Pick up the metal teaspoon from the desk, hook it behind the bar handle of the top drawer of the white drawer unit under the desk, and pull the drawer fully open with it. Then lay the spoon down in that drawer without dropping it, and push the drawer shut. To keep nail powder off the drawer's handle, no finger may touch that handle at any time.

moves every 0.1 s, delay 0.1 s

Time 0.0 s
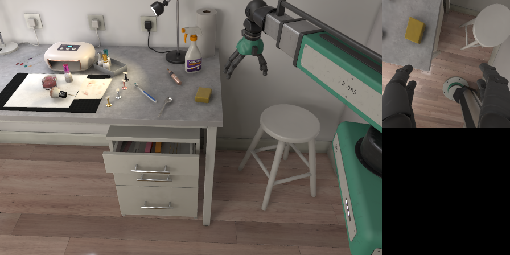C538 R555657539497599511598501521126t518426647i518574647m482574647r482426647e566596510

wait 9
R499500500500499500500t500501500i500499500m500499500r500501500
R492500502500492499500t500509500i500491500m500491500r500509500
R483500503499484499500t500512500i500488500m500488500r500512500
R474501505499475498500t500511500i500489500m500489500r500511500
R468500506499468498500t500507499i500490499m500490499r500510499
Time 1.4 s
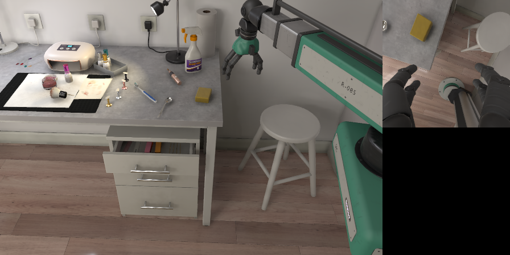C538 R548657541496600509590499543108t518438647i518562647m482562647r482438647e560596512

R464500506499466498500t500505500i500489500m500489500r500511500
R464500505499466498500t500505500i500489500m500489500r500511500
R465500503499466498500t500506500i500488499m500488499r500512499
R465500503499467498500t500508500i500489495m500489495r500511495
R465500503499467499500t500508500i500488490m500488490r500512490
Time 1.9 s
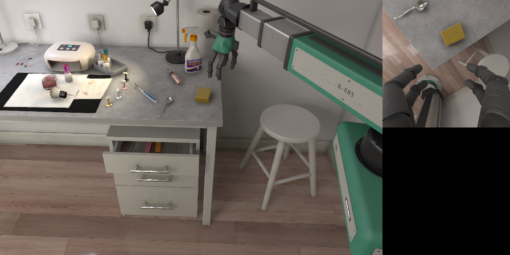C538 R529657543496600505547498588080t518448647i518544645m482544645r482456645e543596519

R464500502499466500500t500509499i500487486m500487486r500513486
R463500500499465500500t500509495i500489489m500489489r500511489
R462500499499465499500t500509492i500490494m500490494r500510494
R462500499499466499500t500510488i500491498m500491498r500509498
R462500498499466500500t500511488i500494499m500494499r500506499
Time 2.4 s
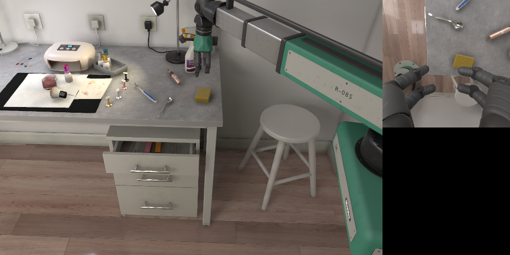C538 R508657544497600500483499599046t518464638i518526631m482526631r482474631e524596523

R462500497499465501500t500509493i500495500m500495500r500506500
R462500496499465501500t500507497i500496500m500496500
R462500495499466501500t500507499
R463500494499467501500t500506500
R462500493499467501500t500505500
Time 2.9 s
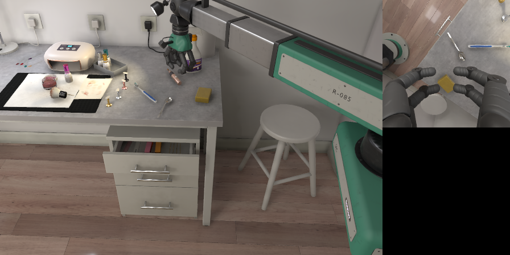C538 R487657542497600496426500568027t518477631i518520631m482520631r482480631e505596525

R463500493499467501500t500501499i500497498m500497498r500503498
R469500494499473501500t500504497i500491495m500491495r500509495
R478500495499481501500t500501500i500501500m500501500r500499500
R489500497500490500500
R497500499500496500500
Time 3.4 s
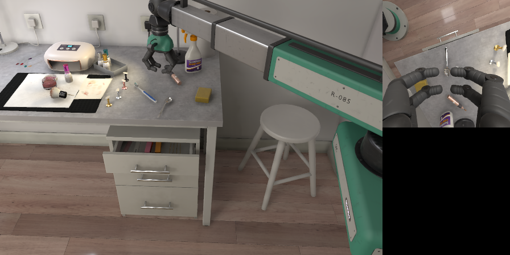C538 R473657539498600494405500531022t518480630i518518629m482518629r482482630e491596524

R500500500r500498501
hold
hold
R500503500e501503500
R500509500e501509500
R500516500e501516500
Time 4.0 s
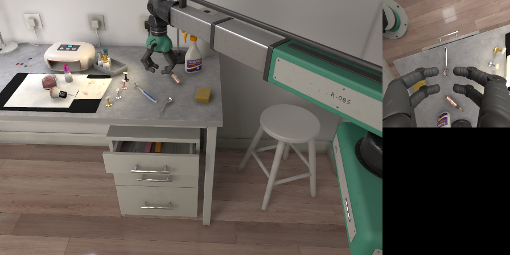C538 R473659539498600493405500530024t518480630i518520630m482520630r482480631e491597524

R500522500e500520500
R500526500e500522500
R500529500e500522499
R500529500e500522500
R500528500e500522500
